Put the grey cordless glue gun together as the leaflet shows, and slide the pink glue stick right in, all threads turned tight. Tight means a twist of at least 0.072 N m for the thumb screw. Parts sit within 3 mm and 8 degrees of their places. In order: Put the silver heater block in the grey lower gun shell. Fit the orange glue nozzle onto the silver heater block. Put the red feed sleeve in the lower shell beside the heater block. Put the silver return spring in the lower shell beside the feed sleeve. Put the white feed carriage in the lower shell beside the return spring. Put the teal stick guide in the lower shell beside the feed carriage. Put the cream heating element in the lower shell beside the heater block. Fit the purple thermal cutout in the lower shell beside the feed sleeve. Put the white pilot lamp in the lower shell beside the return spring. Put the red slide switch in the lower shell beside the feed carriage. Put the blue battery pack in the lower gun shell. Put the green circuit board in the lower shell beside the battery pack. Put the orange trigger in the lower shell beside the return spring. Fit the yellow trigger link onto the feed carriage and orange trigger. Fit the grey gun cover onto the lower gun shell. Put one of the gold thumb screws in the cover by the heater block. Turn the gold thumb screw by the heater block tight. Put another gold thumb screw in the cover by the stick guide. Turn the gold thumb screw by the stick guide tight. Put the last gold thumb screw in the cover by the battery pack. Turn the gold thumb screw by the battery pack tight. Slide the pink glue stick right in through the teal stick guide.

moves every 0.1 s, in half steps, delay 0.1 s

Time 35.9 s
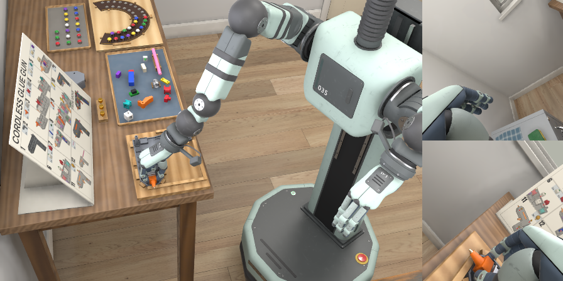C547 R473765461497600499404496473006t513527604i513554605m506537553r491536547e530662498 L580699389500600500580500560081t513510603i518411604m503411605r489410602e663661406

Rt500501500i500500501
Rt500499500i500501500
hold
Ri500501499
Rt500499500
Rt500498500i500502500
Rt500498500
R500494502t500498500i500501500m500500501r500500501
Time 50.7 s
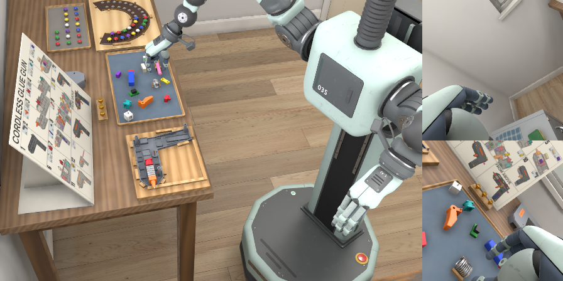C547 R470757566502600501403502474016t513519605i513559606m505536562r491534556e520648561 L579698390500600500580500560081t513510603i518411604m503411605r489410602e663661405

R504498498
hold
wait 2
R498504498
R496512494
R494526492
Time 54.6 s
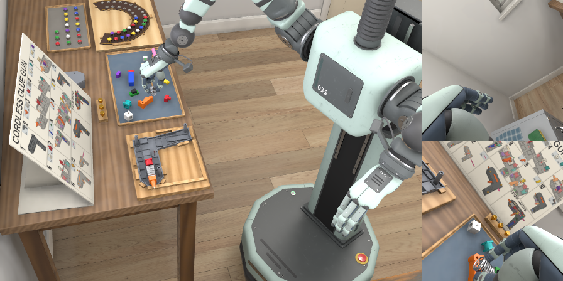C547 R468756537501600500403501474007t512525604i514552606m505538553r491536547e521646540 L579698389500600500580500560081t513510603i518411604m503411605r489410602e663661406

R501500394
R503500394
R503498394
R503498394
R501500394t502514496
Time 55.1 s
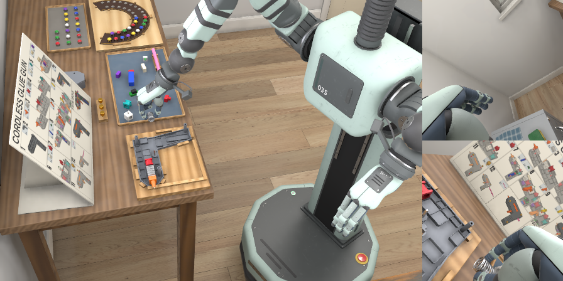C547 R468756509501600501403501475007t512525604i514552606m505538553r491536547e527648518 L579699389500600500580500560081t513510603i518411604m503411605r489410602e663661406

R501504398
R501510404
R503512424
R502510452
R500504480
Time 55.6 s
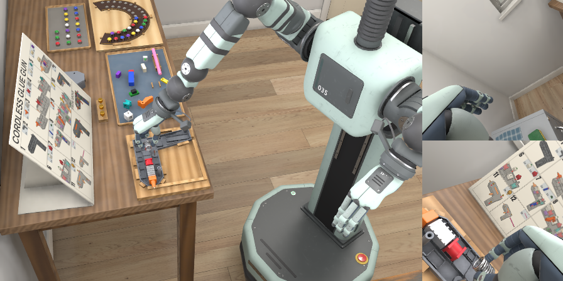C547 R468758484501600501403501475007t513525605i514552606m505538553r491536547e532654504 L579699389500600500580500560081t513510603i518411604m503411605r489410602e663661406

R500500496
hold
hold
hold
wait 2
R498498506
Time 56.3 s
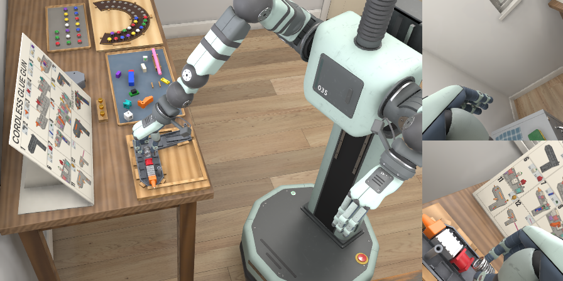C547 R468759481500600501403501475007t513525605i514552606m505538553r491536547e532655502 L579699389500600500580500560081t513510603i518411604m503411605r489410602e663661406

hold
R500500504
hold
hold
R502500502502498500500t503514496i501487496
R502502502504494500500
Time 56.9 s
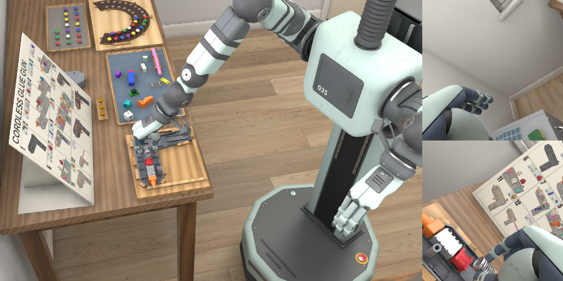C547 R468759481500600501403501475007t513525605i514552606m505538553r491536547e532655503 L579699389500600500580500560081t513510603i518411604m503411605r489410602e663661406

R502510502504492502500
R502520502502492502500
R502526504502494500500
R500524504
R500518502
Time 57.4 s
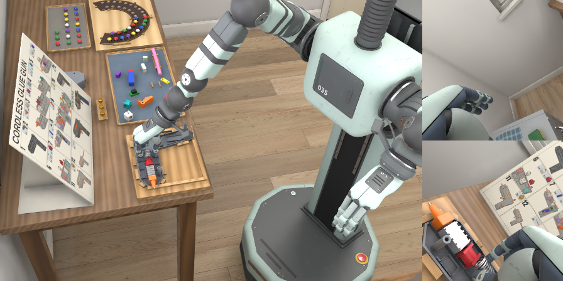C547 R468763481500600504405501469007t514525605i513552606m505538553r491536547e531657501 L579699389500600500580500560081t513510603i518411604m503411605r489410602e663661406

R500510502
hold
Rt500514496i502486495
hold
hold
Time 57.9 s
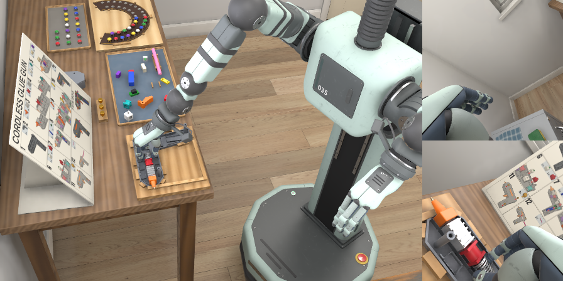C547 R468765481500600504405501470007t514525605i513552606m505538553r491536547e529659501 L580698389500600500580500560081t513510603i518411604m503411605r489410602e663661406

Rt500507498i501493498
Rt501500500i500501500
hold
Rt500499500
Rt500499500i500501500
Rt500499500
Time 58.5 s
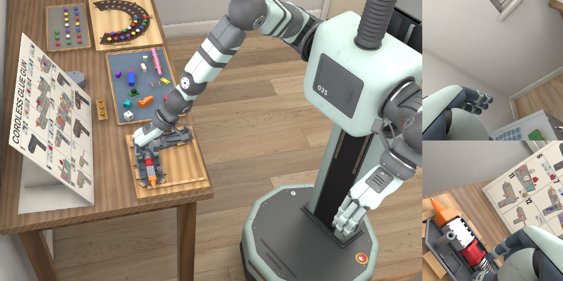C547 R468765481500600504405501470010t514523605i513554606m505538553r491536547e529659501 L580699389500600500580500560081t513510603i518411604m503411605r489410602e663661406

Rt500496500i499504500
hold
Rt500498500i500503500m500500502r500499502
Rt499501500m500498504r500499504
R500498502i501500500m500499506r500499504
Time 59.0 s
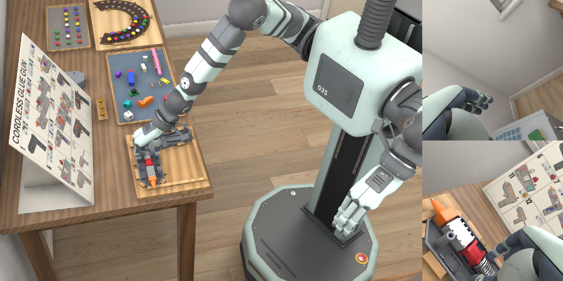C547 R468765481500600504405501470015t514520605i512558606m505538553r491536548e529659501 L579699389500600500580500560081t513510603i518411604m503411605r489410602e663661406

R500492502m500500503r500499505
R500476502i500499499m500500502r500499504
R502460504m500500502
R504452506t499500500r500500502
R506458510m500500502
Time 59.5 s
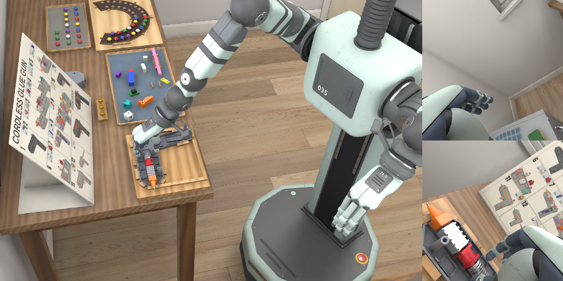C547 R468761481500600504405501470013t513521605i513558605m505536559r491534554e531656502 L579699389500600500580500560081t513510603i518411604m503411605r489410602e663661406

R506472510m500500502
R506486510
Rm500500502
R502498504m500501501
hold
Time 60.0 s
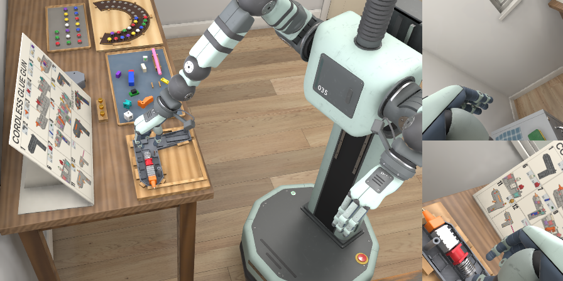C547 R469755483500600504405501470013t513521605i513558605m505536562r491534555e534651504 L579699389500600500580500560081t513510603i518411604m503411605r489410602e663661406

hold
R496500512500498500500t500497500i500502500
R490500526500494500500
R478500556498484500500
R465498582498476500500
R457498600498474498500
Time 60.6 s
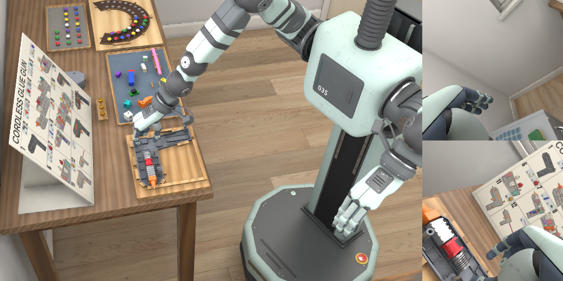C547 R467755488500600504407501465017t512518605i513559605m505537562r491534555e531651508 L580699389500600500580500560081t513510603i518411604m503411605r489410602e663661406

R455498608498472498500
R455498606498470500500
R455498604498470500500
R457504602498470500500
R463510594498474500500
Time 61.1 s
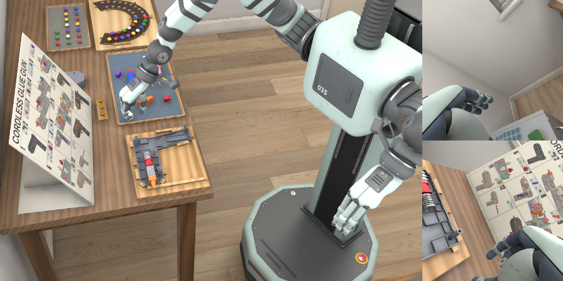C547 R456754514500600502418501442017t512518605i513560605m505537562r491534555e517651532 L579698390500600500580500560081t513510603i518411604m503411605r489410602e663661406

R474510568500482500500
R486504538500488500500
R496500516
hold
hold
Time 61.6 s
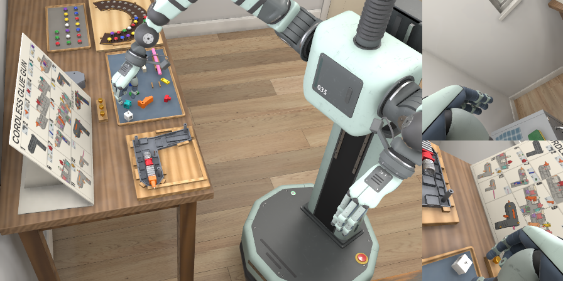C547 R450757529500600501428501430018t512518605i513560605m505537562r491534556e510657545 L579698390500600500580500560081t513510603i518411604m503411605r489410602e663661406

hold
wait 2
R502498498
R502498496
hold
hold
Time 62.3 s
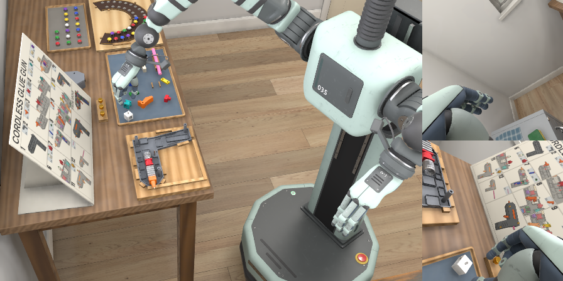C547 R450756528500600501428501430018t512518605i513560605m505537562r491534555e510657545 L579698390500600500580500560081t513510603i518411604m503411605r489410602e663661406

hold
R502504496
R502510490500498500500
R500524486
R500538488500498500500
R502548494
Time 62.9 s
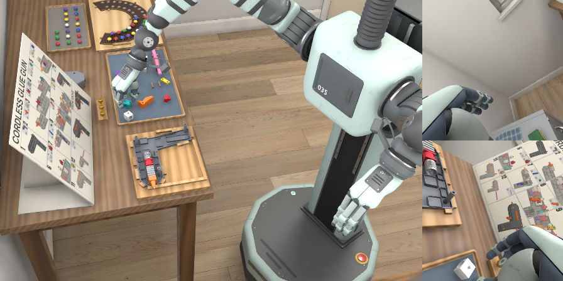C547 R450759526501600501429501430018t512518605i513560605m505537562r491534555e509659544 L579698390500600500580500560081t513510603i518411604m503411605r489410602e663661406

R502544498
R502530502
R502516502
R502506500
hold
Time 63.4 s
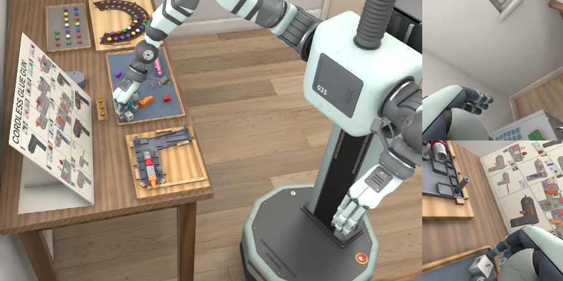C547 R450769526501600501429501429018t512518605i513560605m505537562r491534556e505665543 L579698390500600500580500560081t513510603i518411604m503411605r489410602e663661406

hold
Rt500504500i500499500
Rt500507499i500496500
Ri500492500
Rt500505500i500495500
Ri500495500
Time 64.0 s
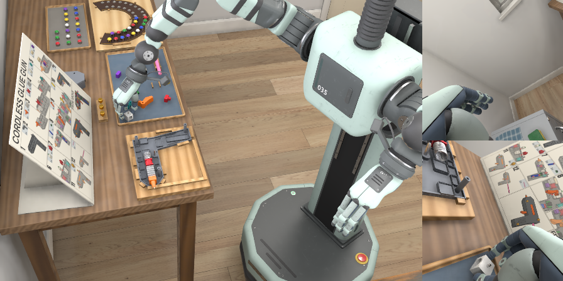C547 R450769525501600501429501429010t512524604i513556605m505537562r491534556e505666543 L579698390500600500580500560081t513510603i518411604m503411605r489410602e663661406

Rt500501499i500498499
Rt501506498i501492498m500500498r500500498
Rt501512496i502488496m500500497
Rr500500497
Rt501513496i502488496m500500497
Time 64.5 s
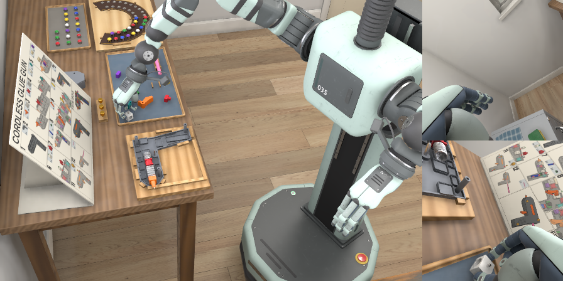C547 R450769525501600501429501429007t513525604i513553605m505537560r491534554e505665543 L579698390500600500580500560081t513510603i518411604m503411605r489410602e663661406

Rr500500498
Rm500500497r500500498
Rr500500498
R502498502
R502492502m500500498r500501498
R502480502
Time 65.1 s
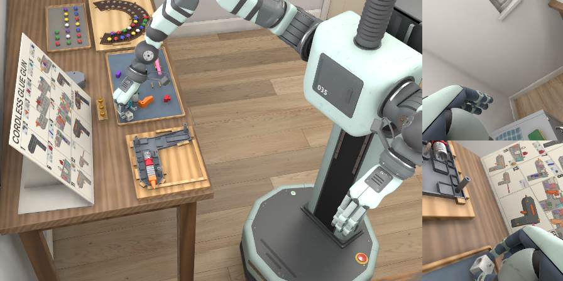C547 R450769525501600501429501429007t512525604i513553605m505537556r491534550e505665543 L579698390500600500580500560081t513510603i518411604m503411605r489410602e663661406

R502458500
R504444496500502500500m500500498r500501498
R510446482500508500500
R518460462500516500500
R528478436500526500500e534470432
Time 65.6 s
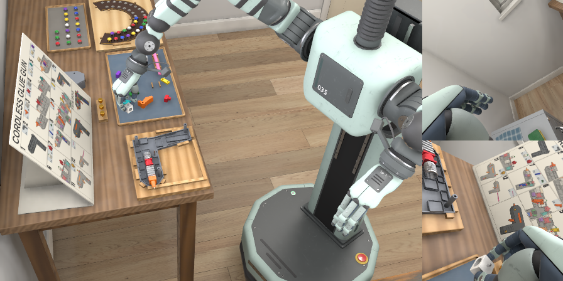C547 R451758523501600501427501432007t512525604i513553605m505537553r491536547e510658542 L579698390500600500580500560081t513510603i518411604m503411605r489410602e663661406

R539492414500534500500e541474410
R545500404502538500500
R547500402500538500500
R547500406500538500500
R543500412500538500500
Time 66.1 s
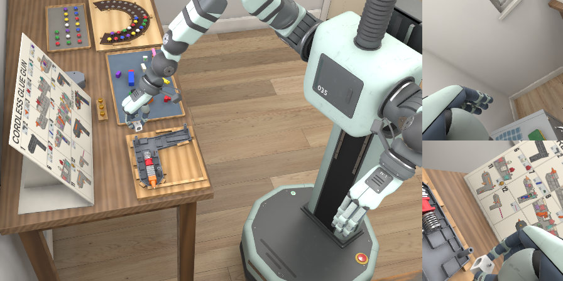C547 R461757500501600501409501458007t512525604i513553605m505537553r491536547e521652521 L579699389500600500580500560081t513510603i518411604m503411605r489410602e663661406

R532506432500530500500
R520510456498518500500
R510510482498510500500
R502508498
R500504502500500500500
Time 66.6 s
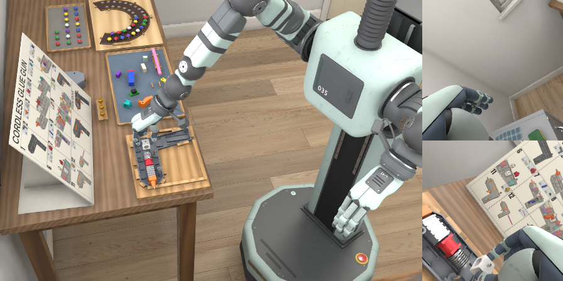C547 R467758487501600501403501476007t512525604i513553605m505537553r491536547e530653506 L579699389500600500580500560081t513510603i518411604m503411605r489410602e663661406

R500502502
hold
hold
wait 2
R500498504
R500498506
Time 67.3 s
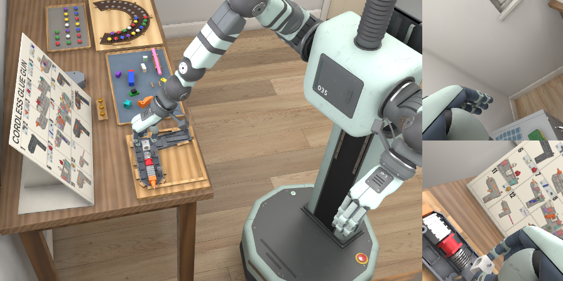C547 R466759487501600501403501476007t512525604i513553605m505537553r491536547e530654506 L579698389500600500580500560081t513510603i518411604m503411605r489410602e663661406

Rt502512496m500501500
R500500504
hold
hold
R502500502
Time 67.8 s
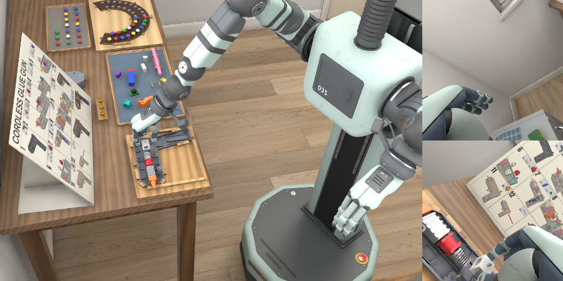C547 R466759488501600501403501476007t513525604i513553605m505538553r491536547e529654506 L579699389500600500580500560081t513510603i518411604m503411605r489410602e663661406

R502502502
R502510502
R502520502
R502526502
R500524502
R500516502
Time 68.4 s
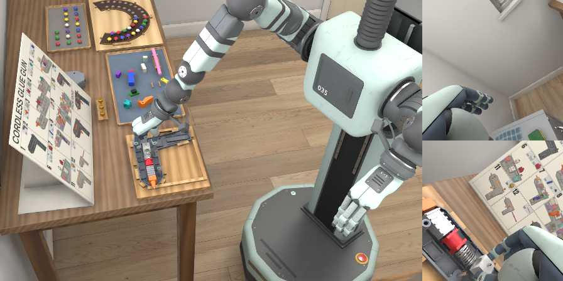C547 R467763488501600501403501476007t513525604i513553605m505538553r491536547e528656505 L579698389500600500580500560081t513510603i518411604m503411605r489410602e663661406

R500510502
R502506502
hold
hold
R502500502
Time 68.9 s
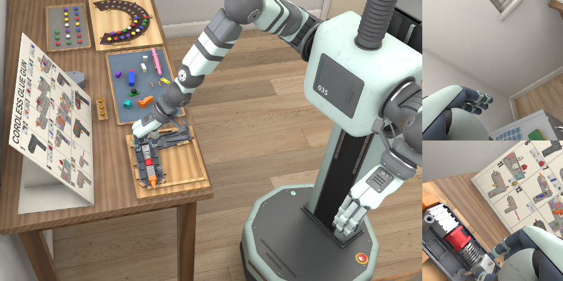C547 R466764488500600501403501476007t513526603i513553605m505538553r491536547e527658504 L580698389500600500580500560081t513510603i518411604m503411605r489410602e663661406

R502496504
R500490504
R500486504
hold
R502494502
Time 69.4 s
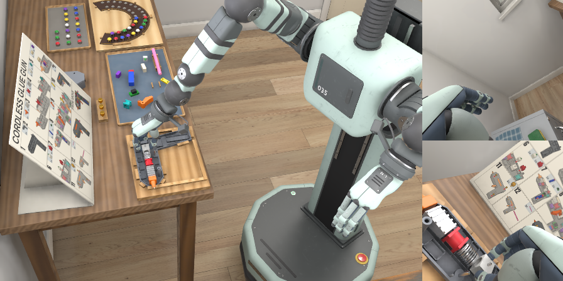C547 R466763488501600501403501476007t513526603i513553605m505538553r491536547e528656505 L579699389500600500580500560081t513510603i518411604m503411605r489410602e663661406

hold
hold
R500500502498498504500
R500500502496496508500
R502500502496496510500
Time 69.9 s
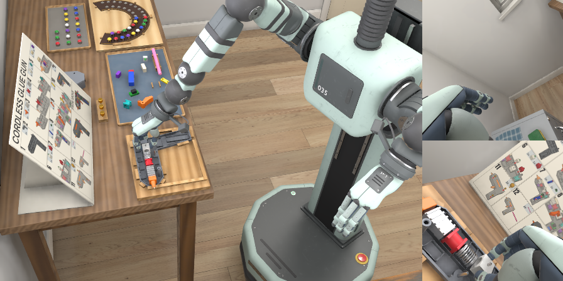C547 R466762488500600501403500475007t513526603i513553605m505538553r491536547e528656505 L579698389500600500580500560081t513510603i518411604m503411605r489410602e663661406

R502502502496496510500
R500508502498496508500
R500514502
R500514502
R502508502
